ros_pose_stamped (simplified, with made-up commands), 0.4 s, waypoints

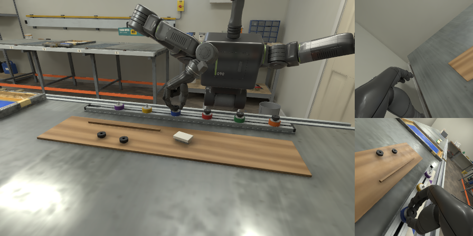R 473 -197 47, 0 0 -100, 14 -99 0, 18, tips 14 30 124, 24 62 126, 6 64 125, -10 41 58, -21 40 53. L 504 383 333, 0 0 -100, -100 0 0, 96, tips 15 12 123, 21 -106 124, 4 -106 125, -13 -107 122, -28 -104 102. Base. Camera 1186 -51 337, -89 -17 -42, -20 98 2
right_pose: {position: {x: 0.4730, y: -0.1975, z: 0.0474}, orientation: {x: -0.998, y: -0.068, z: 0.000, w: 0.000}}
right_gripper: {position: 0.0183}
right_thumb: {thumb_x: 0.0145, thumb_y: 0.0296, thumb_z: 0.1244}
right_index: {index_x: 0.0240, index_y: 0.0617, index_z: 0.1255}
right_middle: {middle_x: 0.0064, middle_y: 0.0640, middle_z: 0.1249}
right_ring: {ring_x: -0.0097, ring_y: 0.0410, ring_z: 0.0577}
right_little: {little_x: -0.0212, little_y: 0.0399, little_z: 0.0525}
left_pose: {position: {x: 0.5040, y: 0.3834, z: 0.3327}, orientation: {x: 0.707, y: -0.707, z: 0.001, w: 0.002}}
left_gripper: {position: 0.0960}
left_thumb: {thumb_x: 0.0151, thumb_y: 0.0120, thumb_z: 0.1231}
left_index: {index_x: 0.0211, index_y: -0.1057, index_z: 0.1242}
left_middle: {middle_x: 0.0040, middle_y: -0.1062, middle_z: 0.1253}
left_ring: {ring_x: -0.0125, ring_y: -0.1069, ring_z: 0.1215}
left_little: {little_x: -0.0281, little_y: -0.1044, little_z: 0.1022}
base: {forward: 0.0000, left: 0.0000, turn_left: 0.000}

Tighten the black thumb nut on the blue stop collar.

right_pose: {position: {x: 0.4728, y: -0.1976, z: 0.0474}, orientation: {x: -0.937, y: 0.349, z: -0.001, w: -0.001}}
right_gripper: {position: 0.0037}
right_thumb: {thumb_x: 0.0176, thumb_y: 0.0448, thumb_z: 0.1203}
right_index: {index_x: 0.0228, index_y: 0.0542, index_z: 0.1237}
right_middle: {middle_x: 0.0060, middle_y: 0.0572, middle_z: 0.1226}
right_ring: {ring_x: -0.0097, ring_y: 0.0420, ring_z: 0.0564}
right_little: {little_x: -0.0212, little_y: 0.0409, little_z: 0.0513}
left_pose: {position: {x: 0.5039, y: 0.3830, z: 0.3326}, orientation: {x: 0.707, y: -0.707, z: 0.001, w: 0.002}}
base: {forward: 0.0000, left: 0.0001, turn_left: 0.000}
